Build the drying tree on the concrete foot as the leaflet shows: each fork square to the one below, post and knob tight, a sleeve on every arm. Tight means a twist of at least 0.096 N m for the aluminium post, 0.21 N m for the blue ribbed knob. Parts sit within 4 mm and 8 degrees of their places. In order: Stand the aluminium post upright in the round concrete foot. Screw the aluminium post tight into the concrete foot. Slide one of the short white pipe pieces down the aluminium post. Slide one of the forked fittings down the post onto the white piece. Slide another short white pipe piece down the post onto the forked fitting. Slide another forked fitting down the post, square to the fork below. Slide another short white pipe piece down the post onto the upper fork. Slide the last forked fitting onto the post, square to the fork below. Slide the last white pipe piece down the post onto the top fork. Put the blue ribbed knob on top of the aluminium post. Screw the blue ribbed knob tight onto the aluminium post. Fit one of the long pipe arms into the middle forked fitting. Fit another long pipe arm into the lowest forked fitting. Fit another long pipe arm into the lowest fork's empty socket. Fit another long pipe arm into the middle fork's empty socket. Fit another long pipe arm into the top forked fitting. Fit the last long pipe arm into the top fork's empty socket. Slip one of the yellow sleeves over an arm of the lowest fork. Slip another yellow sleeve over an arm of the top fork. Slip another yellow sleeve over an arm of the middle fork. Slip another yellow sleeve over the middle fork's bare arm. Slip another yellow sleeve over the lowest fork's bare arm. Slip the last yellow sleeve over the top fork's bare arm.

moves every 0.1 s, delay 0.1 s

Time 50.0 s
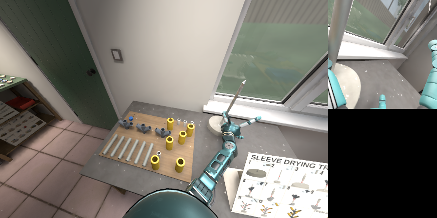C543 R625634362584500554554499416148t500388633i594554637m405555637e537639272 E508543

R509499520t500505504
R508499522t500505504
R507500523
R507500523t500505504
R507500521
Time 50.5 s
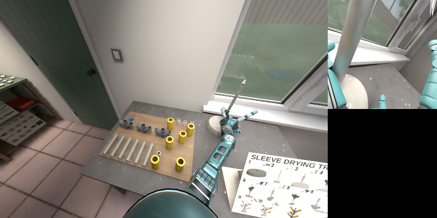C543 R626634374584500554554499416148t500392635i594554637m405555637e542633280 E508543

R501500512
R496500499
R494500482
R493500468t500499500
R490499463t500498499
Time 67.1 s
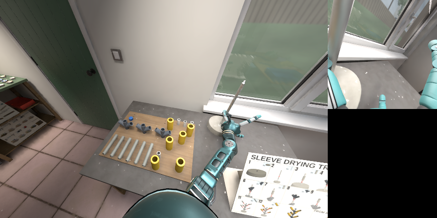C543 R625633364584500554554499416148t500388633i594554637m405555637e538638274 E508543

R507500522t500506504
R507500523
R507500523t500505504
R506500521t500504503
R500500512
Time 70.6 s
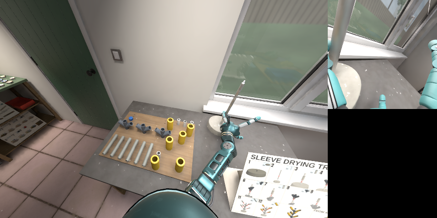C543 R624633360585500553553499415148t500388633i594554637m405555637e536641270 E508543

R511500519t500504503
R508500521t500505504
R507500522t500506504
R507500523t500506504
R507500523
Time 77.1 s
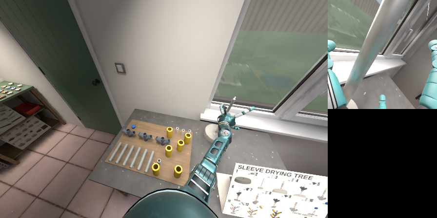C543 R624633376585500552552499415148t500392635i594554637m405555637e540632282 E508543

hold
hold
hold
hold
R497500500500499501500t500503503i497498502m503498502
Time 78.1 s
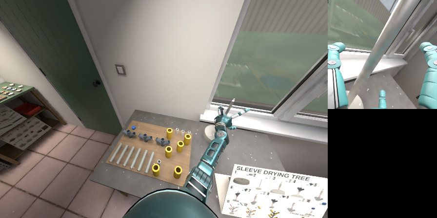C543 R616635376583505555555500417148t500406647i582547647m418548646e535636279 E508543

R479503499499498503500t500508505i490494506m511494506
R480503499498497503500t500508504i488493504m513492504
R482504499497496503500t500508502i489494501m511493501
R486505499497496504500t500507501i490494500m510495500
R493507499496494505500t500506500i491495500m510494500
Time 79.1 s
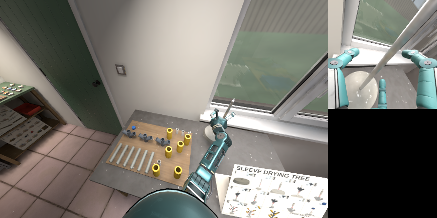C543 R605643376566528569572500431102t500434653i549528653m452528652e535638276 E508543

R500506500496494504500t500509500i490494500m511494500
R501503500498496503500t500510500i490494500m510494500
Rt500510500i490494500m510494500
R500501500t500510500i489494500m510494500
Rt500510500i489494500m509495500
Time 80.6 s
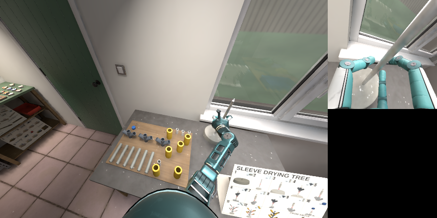C543 R605645376560534572577501436041t500470652i524514652m476514652e538636276 E508543

Rm498501500
Rt500505500i496498500m505497500
R501500499t500506500m505497500
Rt500506500i496498500
Rt500506500i496498500m505497500
Rt500506500i496498500m505497500
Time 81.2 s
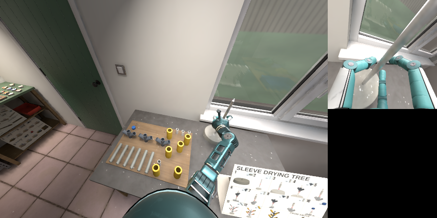C543 R606645375560534572577501436032t500476653i522513652m479512653e538636276 E508543

Rt500506500i496498500m505497500
Rt500501500i496497500m505497500
Ri496497500m503499500
Ri495497500m501500499
R500500500i495497500
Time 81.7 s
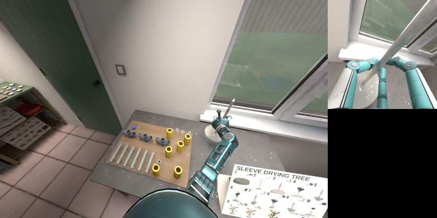C543 R606645375560534572577501436022t500479653i516509653m484509653e538636276 E508543

Rt500503499i499499499m503498499
Rt500509496i493496495m510494495
Rt500515493i486492491m517490491
R499500500499505500500t500517492i482489489m519489489
R498501501499513500500m516491491
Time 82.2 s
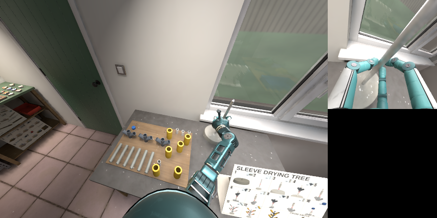C543 R606645375563534570575500433014t500480653i511507651m490506650e537637276 E508543

R496501502499519500500i486491491m513492493
R496501502500523500500i487492492m511493493
R496501503500523500500i488491492m511493493
R497501503500520500500i488491492m511492493
R497501503500518500500i488491492m510492493
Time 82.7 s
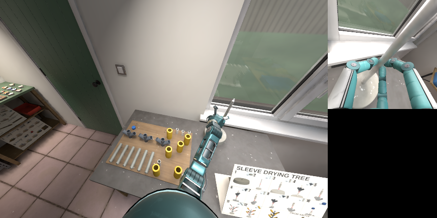C543 R605645375584535541544500410013t500480653i511506651m490506650e529638282 E508543

R497501503500517500500i489490492m510492493
R498501503500516500500i489490492m510492493
R498501503500516500500i489490492m510491493
R498501504499517500500t500518491i490489492m509491493
R499501504499518500500i490489492m509491494
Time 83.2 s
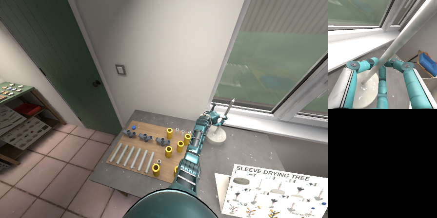C543 R605645376593535512513500401013t500480653i511506651m490506650e526632292 E508543

R499501504500517500500i490488492m509491494
R499501504500514500500i490488492m509490494
R499500503500510500500i491488492m508490494
Ri491488492m508490494
Ri491487493m508490494
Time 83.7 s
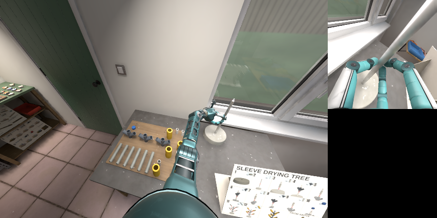C543 R604645376593535492491500400013t500480653i511506650m490506650e525623301 E508543

Ri491487493m508490494
Ri492487493m507490494
Rt500519491i492487493m507490495
Ri492487493m507490495
Ri492487493m507490495
Ri492486493m506490495
Rt500510496i496494497m503495498
R500500501500499499500t500500499i499500500m501500500
R500500501500498499500t500499500i501500500m499500500
Rt500499500i501501500m498501500
R501500501500496501500t500499500i502501500m498501500
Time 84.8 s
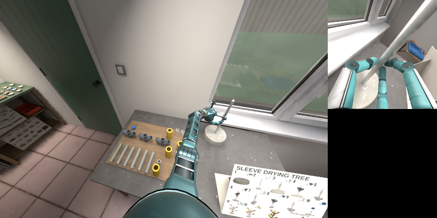C543 R604645376594534493493500400016t500477653i512507651m489506651e525624301 E508543

R501501500499491501500t500498499i502501499m497502500
R502501499499486500500t500496499i507504500m491505501
R502501498500482500500t500498500i509505501m490506502
R502500497500480500500t500501500i509505501m491505502
R503500496500480500500i504502501m497502501
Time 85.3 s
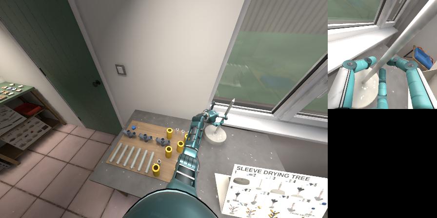C543 R604646376592535515516500401031t500474653i520512652m480511652e526634289 E508543

R503499497500481500500t500501500i500500501
R502500498500480500500i498499500
R503501498500478500500
R503501498500476500500
R503500499500474500500
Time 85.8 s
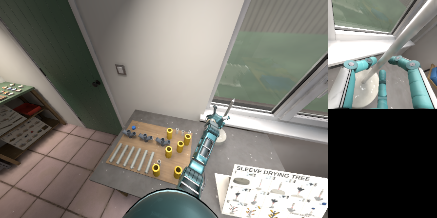C543 R606646375580535549552500415033t500476653i521512652m479512652e532638279 E508543

R503499499501474500500
R502498499501481500500
R501499500501491500500
hold
hold
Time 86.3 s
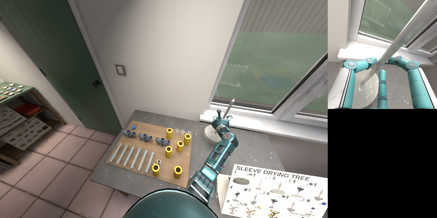C543 R606645375560534572577501436032t500476653i521512652m479512652e538636276 E508543

hold
Rt500505500i496498500m504498500
hold
Rt500505500i496498500m504498500
Rt500500499i496498500m504498500
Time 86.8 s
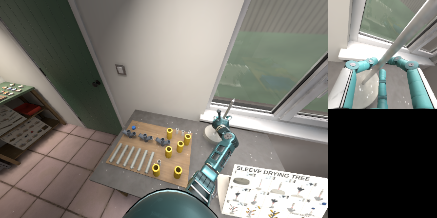C543 R606645375560534572577501436025t500479653i518510652m482511652e538636276 E508543

Rt500500499i496498500m504498500
Ri496497500m504497500
Rt500503499i497498498m503498498
Rt500510496i490494494m510494494
Rt500516492i483490489m517490489
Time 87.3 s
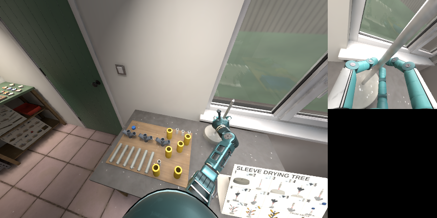C543 R606645375560534572577501436019t500479652i514508652m486508652e538636276 E508543

Rt500518491i482489488m517490489
R499500500499505500500i484490489m514491491
R497501501499513500500t500517492i486491490m513492492
R496501502499519500500i487491491m511492493
R496501502500522500500i487491492m511492494
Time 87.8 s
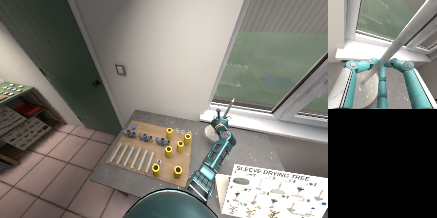C543 R606645375569535563567500426012t500480652i510506650m490505649e534638278 E508543

R496501502500522500500i488490492m510492494
R496501502500521500500t500518491i488490491m510492493
R497501503500519500500i488489491m510491493
R497501503500517499500i488489491m509491493
R497501503500516500500i489489491m509491493
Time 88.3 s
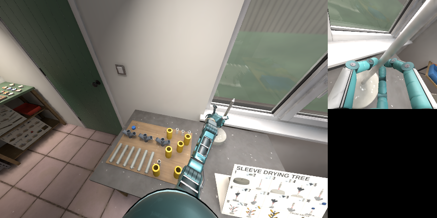C543 R605645375588535532534500406012t500479652i510506650m491505650e527636285 E508543

R498501503500516500500i489488491m509491493
R498501504500517500500i489488492m508490494
R498501504499518500500t500519491i490488492m508490494
R498501504500516500500i490487492m508490494
R499500504500514500500i490487492m507490494
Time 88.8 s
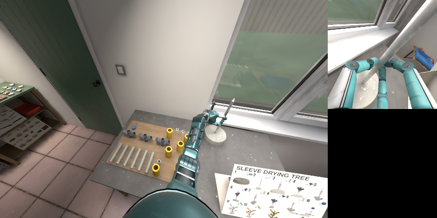C543 R605645376594535503503500400012t500480652i510506650m491505650e525628297 E508543

R499500503500510500500i490487492m507490494
R499500502500505500500i490487491m507489494
Ri490487491m507489494
Rt500519490i491486491m506489494
Ri491486492m506489495
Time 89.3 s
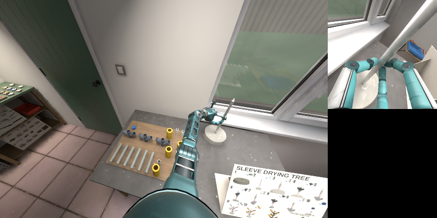C543 R604645376593535492491500400012t500480652i510506650m491505650e525623302 E508543

Ri491486492m506489495
Ri491486492m505489495
R499500501500499500500t500510496i495493497m503495498
Rt500500501i499500500m501500500
R500500501500499500500t500499500i501500500m499500500
R500500502500499500500t500499499i501501499m498501499
R501500501500496500500t500499499i502501499m498501500
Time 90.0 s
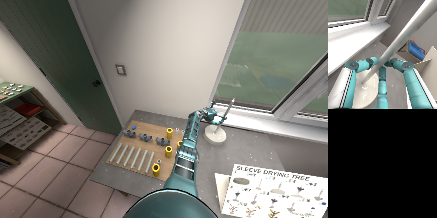C543 R604645376594535493493500400016t500477652i512507651m489506650e525624301 E508543

R501501500499491500500t500498499i502501499m497501500
R501501499499485500500t500497500i502501500m497502501
R502501498500481500500t500499500i502501500m497502500
R502500497500480500500t500502500
R503499497500481500500m499500500
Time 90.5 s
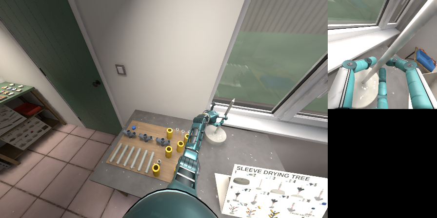C543 R605646376592535519520500402023t500476652i515509651m486508650e526634289 E508543

R503500498500481500500m501500500
R503500498500480500500i499500500
R503500498500478500500
R503501498500476500500
R503500498500474500500
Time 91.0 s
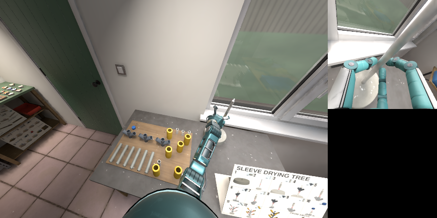C543 R606646375577535553556500417021t500477652i515509651m486508650e532638279 E508543

R503499499501475500500
R502498499501481500500
R501499500501491500500
R500500501500497500500
R499500500
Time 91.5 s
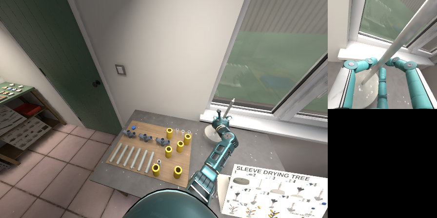C543 R606645375560534572577500436021t500477652i515509651m486508650e538636276 E508543

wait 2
Rt500503501i503502502m499500503
hold
Rt500504501m501499502
Rt500503499i497498499m503498499
Rt500509495i488493494m511494493
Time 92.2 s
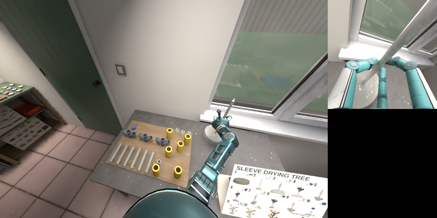C543 R606645375560534572577500436022t500480653i518510653m485508653e539636276 E508543

Rt500515492i481489489m518490488
Rt500517491i482489489m519489487
Ri485492491m516490489
Ri487492492m515491490
Rt500515493i491494495m511493493
R498500501500505500500t500513494i493495496m509493494
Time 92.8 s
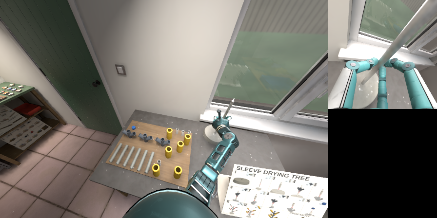C543 R606645375560534572577500436013t500480652i511506650m490506650e538636276 E508543

R498501502500513500500t500515493i491494495m511492493
R497501502499520500500t500514493i493495496m509493494
R496501502499523500500t500516492i491493494m510491493
R497501503500523500500t500518492i489492493m512490492
R497501502501521500500t500517492i488491492m513489491
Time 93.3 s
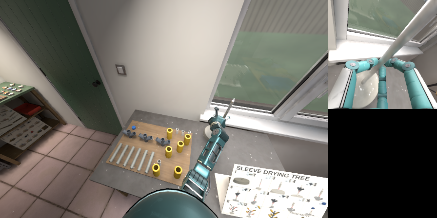C543 R606645375579535550554499416013t500480651i512507650m490506650e531638280 E508543

R497501502501519500500i488491492m513489491
R498501503500517500500i489491492m512489490
R498501503500517500500i489491492m512489490
R498501503500517500500i490491492m512489490
R499501504500517500500i490491492m511488490
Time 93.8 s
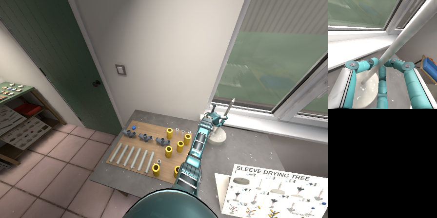C543 R605645376591534522523500403013t500480651i511506650m491505650e526634289 E508543

R499501504500518501500i490490492m511488490
R499500504500517501500i490490493m511488491
R498500504500515500500i490490493m510488491
R498500503501511499500i491490493m510487491
Ri491490493m510487491
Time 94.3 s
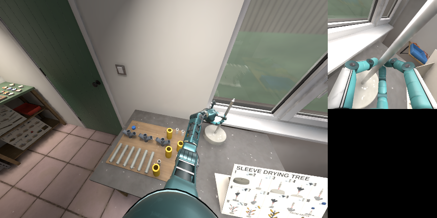C543 R604645376594534494494500400012t500480651i511506650m491505650e525624301 E508543

Ri491490493m510487491
Rt500518492i491490493m510487491
Ri492490493m510487491
Ri492490493m510487491
Ri492489494m509486491
R500500501500500500500i493489494m509486491
Ri493489494m509486491
Ri493489494m509486491
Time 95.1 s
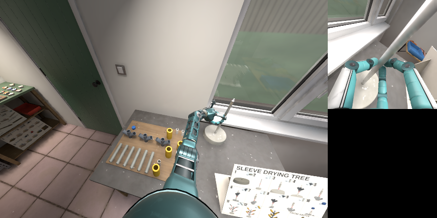C543 R604645376594534493492500400012t500480651i511506650m491505650e525624301 E508543

Ri493489494m509486491
Rt500511495i496494496m506493495
Rt500502499i499499499m501498499
R500499502500499501500t500499500i501500500m499500500
Rt500499500i501501500m498501500
R500500501500497500500t500498500i502501500m498501500
R501501500500492500500t500498500i502501500m498501500
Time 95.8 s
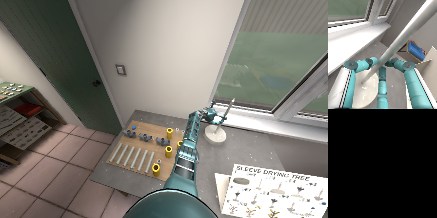C543 R604645376594535495494500400017t500477652i513508651m489506650e525625300 E508543

R502501499500487500500t500494500i509505500m490506501
R502501498500483500500i511506501m487508502
R502500497500480500500t500498501i511506502m487508502
R503500497500480500500i504503501m494503501
R503499497500481499500m499500501
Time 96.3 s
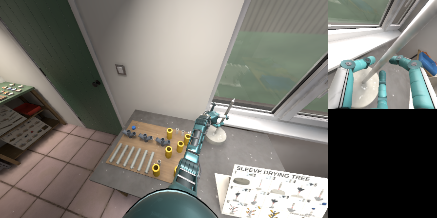C543 R605646375590535524526500403040t500472652i525514652m475514652e527635287 E508543

R502500497500481499500i499499500
R502501498500479500500
R503501499500476501500
R504499499500474500500
R503499498501474500500
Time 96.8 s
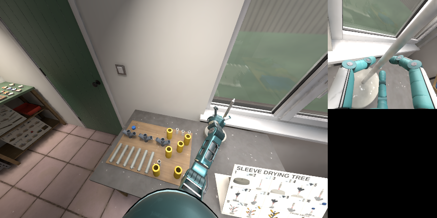C543 R606646375573535559563499422038t500473653i524514652m476514653e533638278 E508543

R502498499501479500500
R501498500501489500500
hold
hold
hold
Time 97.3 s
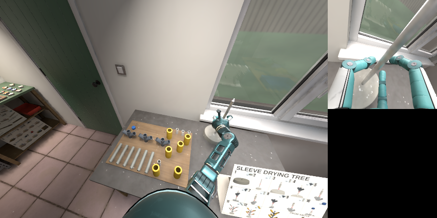C543 R606645375561534572576500436038t500473653i524514652m476514653e538636276 E508543

Rt500505500i497498500m505497500
Ri496498500
Rt500506500m505497500
Rt500505500i496498501m505497500
Rt500505500i496498501m505497500
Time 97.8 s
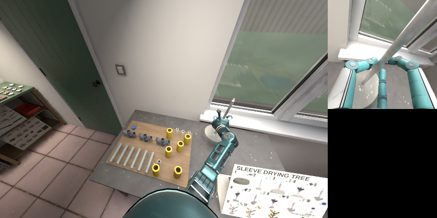C543 R606645375561534572576500435027t500479653i520511653m482510653e538636276 E508543

Rt500500499i496497500m505497500
Rt500499499i494497499m501499499
Ri494497499
Ri495497500
Rt500503499i497498498m505497498
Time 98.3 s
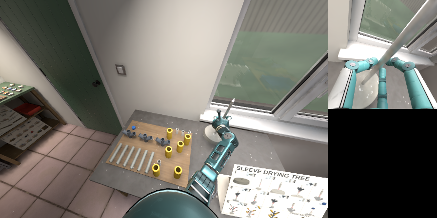C543 R606645375561534572576500435021t500478652i514508653m484509652e538636276 E508543

Rt500511495i489494493m514492493
Rt500518492i481489487m521488488
Rt500520490i479487485m520488487
Ri481489487m517490489
R498500501500503500500t500520490i484489488m515491490
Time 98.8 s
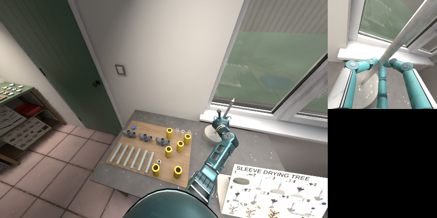C543 R606645375561534572576501435011t500479652i509505650m491505650e538636276 E508543

R497501502499511500500i484489488m514491490
R496501502499518500500i485489488m514491490
R496502502499522500500i485489489m513490491
R496501503500523500500i485488489m513490491
R496501503500522500500i485488489m513490491
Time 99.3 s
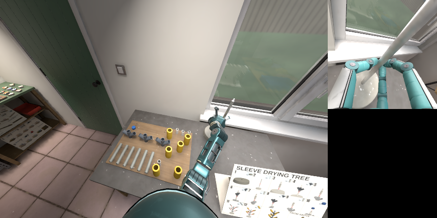C543 R606645375580535549552500415011t500479652i509505650m492505650e531638280 E508543

R497501503500519500500i486487489m512490491
R497501503500518500500i486487489m512490491
R497501504500517500500i486487488m512489491
R497501504500517499500i487486488m511489491
R498501504500517500500i487486489m511489491
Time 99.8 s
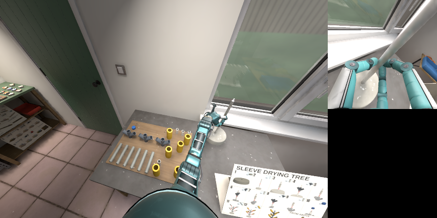C543 R605645376592535520521499402010t500479652i509505650m492504650e526634289 E508543

R499501505500518500500i487485488m511489490
R499501505500518500500i488485489m510489491
R498500505501515500500i488485489m510489492
R498500504501511500500i488485489m509489492
R499500503500506500500i488485489m509488492
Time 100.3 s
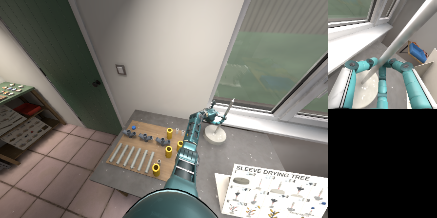C543 R604645376594535494493500400010t500479652i509505650m492504650e525624301 E508543

Rt500521490i489484489m509488492
Ri489484489m509488492
Ri489484489m508488492
Ri489484489m508488492
Ri489484489m508488493
Ri490483489m507488493
Ri490483489m507488493
Ri490483489m507488493
R500501501500500500500i490483489m506488493
Ri490483489m506488493
Rt500521489i491483489m506488493
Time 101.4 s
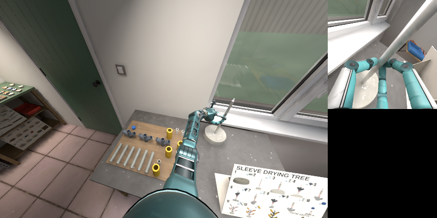C543 R604645376593535493492500400010t500479652i509505650m492504650e525624301 E508543

Ri491483489m505488493
Rt500516493i491491493m504491496
Rt500506498i498495498m501497499
Rt500499500i501500500m499500500
Rt500499500i501501500m499501500
Rt500499500i501501500m498501500
Rt500498500i502501499m497501500
Rt500494500i507504500m492505501
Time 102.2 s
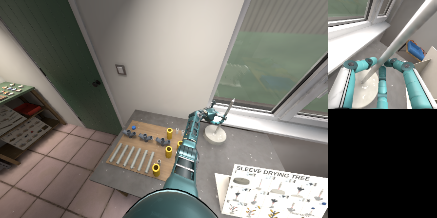C543 R604645376593535492492500400015t500476652i511507651m491505650e525624301 E508543

Rt500489500i515509501m483510502
Rt500493500i517510501m482511502
Rt500498500i510506501m490506501
Rt500502501i503501501m497502501
hold
